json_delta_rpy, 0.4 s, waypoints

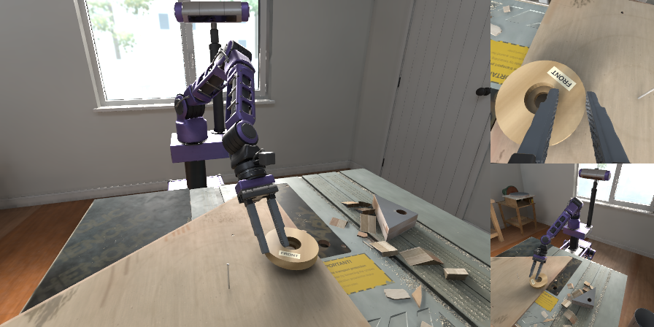R 766 119 55, 69 11 -72, 15 -99 0, 33. Camera 1138 -29 379, -91 22 -36, 24 97 -1

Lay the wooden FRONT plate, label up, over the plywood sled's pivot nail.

{"arm": {"position": {"x": -0.2, "y": 0.0, "z": 51.5}, "rotation": {"roll": 0.0, "pitch": 0.0, "yaw": -0.1}, "grip": 0.00}}
